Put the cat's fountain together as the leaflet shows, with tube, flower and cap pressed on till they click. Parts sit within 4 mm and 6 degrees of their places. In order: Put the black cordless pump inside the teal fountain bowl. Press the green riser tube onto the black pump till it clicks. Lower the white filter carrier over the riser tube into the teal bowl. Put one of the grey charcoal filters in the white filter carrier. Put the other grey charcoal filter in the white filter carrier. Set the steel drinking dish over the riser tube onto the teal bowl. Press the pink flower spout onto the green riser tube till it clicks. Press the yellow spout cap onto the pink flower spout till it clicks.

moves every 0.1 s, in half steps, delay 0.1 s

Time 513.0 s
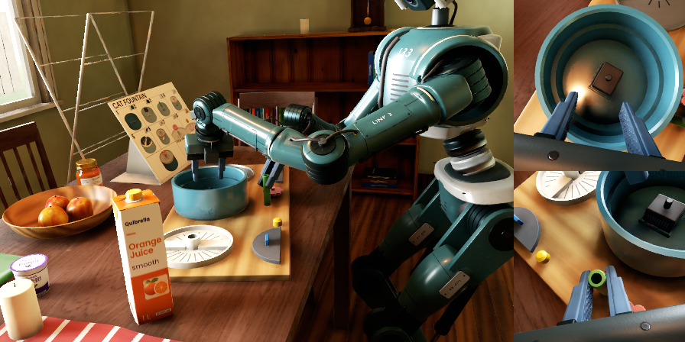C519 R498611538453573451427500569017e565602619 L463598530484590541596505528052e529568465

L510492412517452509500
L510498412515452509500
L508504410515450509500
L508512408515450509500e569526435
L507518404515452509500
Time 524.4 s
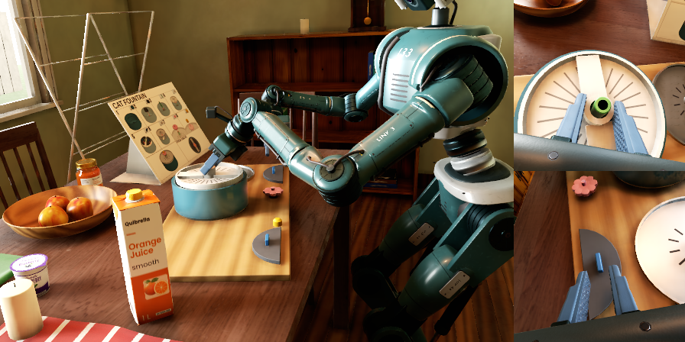C519 R506610606496574432400499506025e581585655 L461599543437573527540500592033e536582468

L500524500
L500518500
L500516500
hold
hold
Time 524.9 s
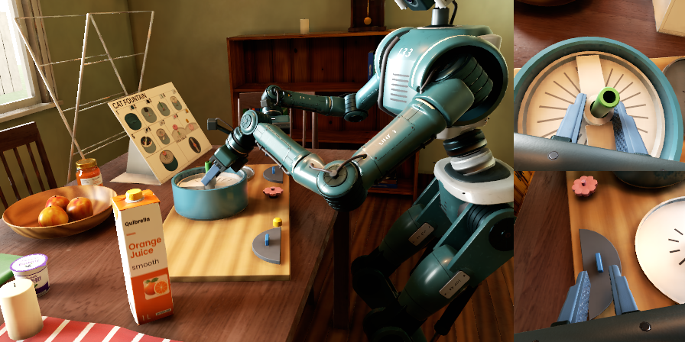C519 R506610606496574432400499506025e581585655 L461605543437573527540500592033e538585468

R500512490e500512490 L500502498500500500515
R498526477498500500500 L500500498
R498538465 L500496500
R499542461498500498489 L500494500
R498536465 L507484497500502500500
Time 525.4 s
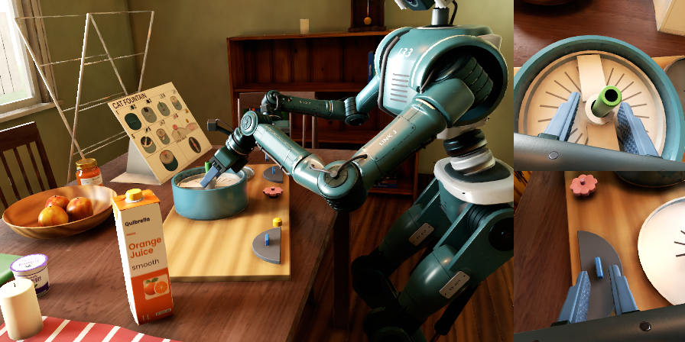C519 R506614602496573432400500506025e581588652 L461606543437573527540500592048e538585468

R498524475 L514470488500506500477
R500512490 L528460466500516500500
R501504496500500500486 L541462442500530500500
L547474421500542500500e538488399
L548488413500548498500
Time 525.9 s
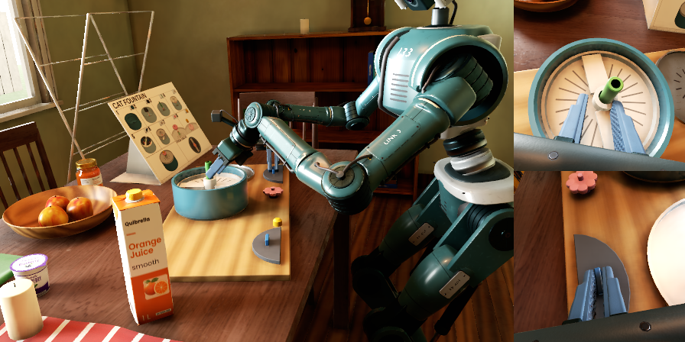C519 R506620597496573431400501506008e580591649 L467598536441573534550500586025e539583458

L549500407498552498500
L548506405498554500500
L545510407500554500500
L545512407500554498500
L546516405500554498500
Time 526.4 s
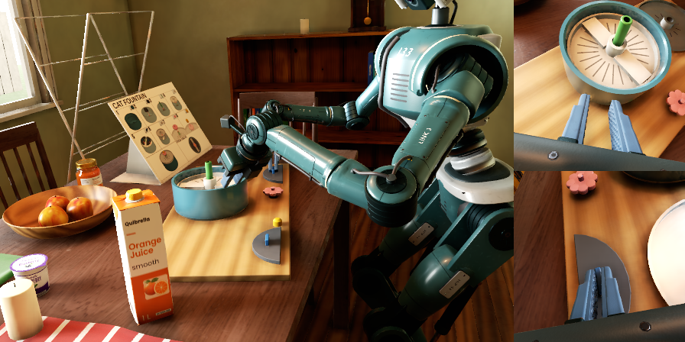C519 R506620596496573431400501506007e580591649 L479598512462573556583501555025e554576432

L546518403500554498500
L546520401500552500500
L546522403500550500500
L545528407500544498500
L540530414500536498500
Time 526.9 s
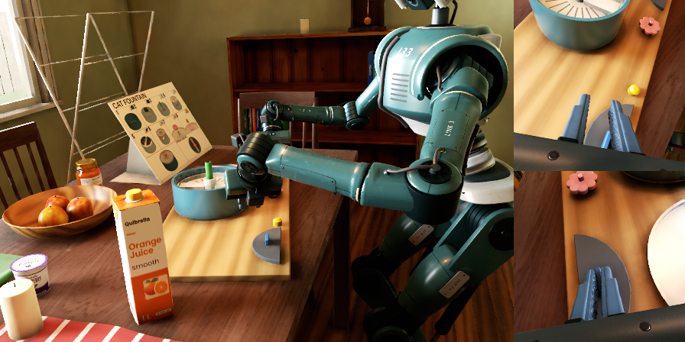C519 R506620596496573431400501506007e580591649 L491602487492573567599501511025e565570421

L529530438500522498500
L519526465
L508516487
L503506496
hold
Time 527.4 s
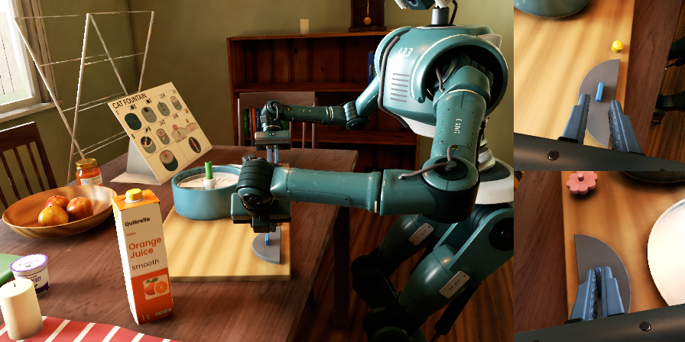C519 R506620596496573431400501506007e580591649 L498609474504573568600500494025e569569418

hold
R498480500500504500500
R493458495500512500500
R479438482500528502500
R463430467500542500500
R453434457500552500500e480506486
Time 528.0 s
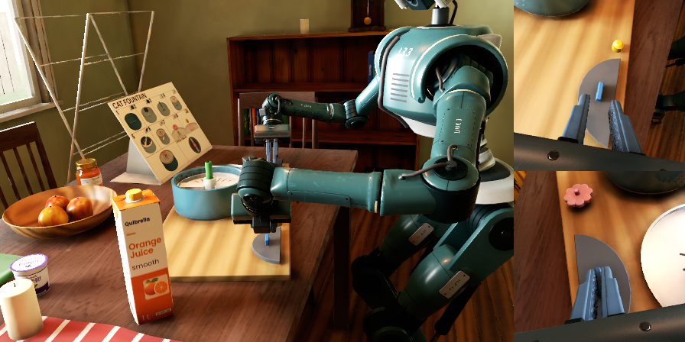C519 R504613595490573432401500516007e580590650 L498609474504573568600500494025e569569418

R450444452500554500500e474512475
R447452454500554502500
R447458454498554500500
R447462454498556500500
R447466454498556500500
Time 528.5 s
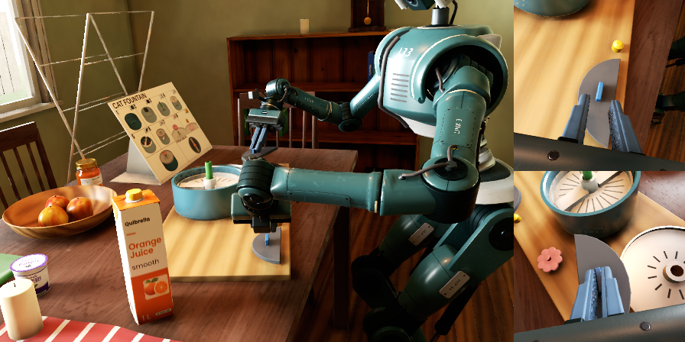C519 R491599583460573445419500559007e572591644 L498609474504573568600500494025e569569418

R447468454500554502500
R447472454500554500500
R446474452500556500500
R444478449500556500500
R444482447500554500500e434470427
